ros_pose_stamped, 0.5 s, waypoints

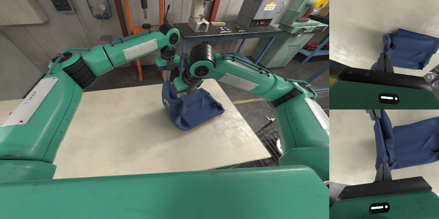R 505 -97 1102, 29 16 -94, 38 -92 -4, 2. L 638 -41 1096, -2 3 -100, 39 -92 -4, 3. Base. Head -3 52. Camera 132 -5 1469, 62 -3 -79, -5 -100 0
right_pose: {position: {x: 0.5052, y: -0.0971, z: 1.1021}, orientation: {x: -0.967, y: -0.190, z: -0.158, w: 0.054}}
right_gripper: {position: 0.0022}
left_pose: {position: {x: 0.6381, y: -0.0415, z: 1.0959}, orientation: {x: -0.980, y: -0.200, z: 0.009, w: 0.017}}
left_gripper: {position: 0.0033}
base: {forward: 0.0000, left: 0.0000, turn_left: 0.000}
head: {pan: -0.050, tilt: 0.900}

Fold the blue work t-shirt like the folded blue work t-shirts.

right_pose: {position: {x: 0.5354, y: -0.1487, z: 1.1358}, orientation: {x: -0.967, y: -0.186, z: -0.155, w: 0.078}}
right_gripper: {position: 0.0000}
left_pose: {position: {x: 0.6682, y: -0.0926, z: 1.1288}, orientation: {x: -0.979, y: -0.200, z: 0.011, w: 0.040}}
left_gripper: {position: 0.0000}
head: {pan: -0.052, tilt: 0.899}
